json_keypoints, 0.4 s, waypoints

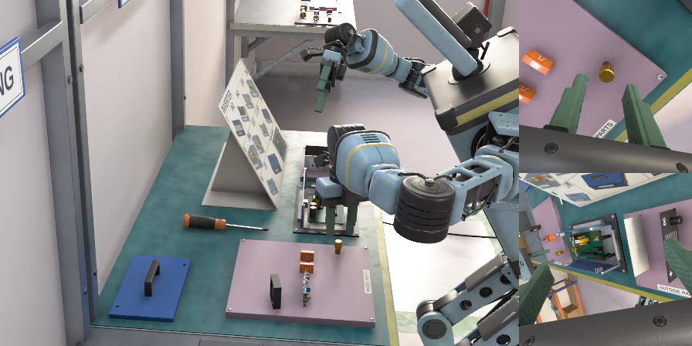R 461 -304 178, 24 72 -65, 0 -67 -74, 110. L 405 237 62, 0 1 -100, -92 -40 0, 36. Base. Camera 482 1750 877, 6 -91 -41, -100 -8 3
{"right": {"points": [432.5, -390.6, 255.8, 460.6, -260.4, 226.2, 461.0, -347.4, 129.5]}, "left": {"points": [404.5, 236.6, 181.9, 378.9, 225.9, 61.7, 430.5, 248.6, 62.0]}, "base": [0.0, 0.0, 0.000]}

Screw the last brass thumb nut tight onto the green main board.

{"right": {"points": [432.7, -390.4, 255.6, 460.6, -260.2, 225.8, 461.5, -347.3, 129.3]}, "left": {"points": [405.1, 232.3, 150.8, 379.5, 222.0, 30.7, 431.2, 244.2, 31.0]}, "base": [0.6, 0.8, 0.000]}
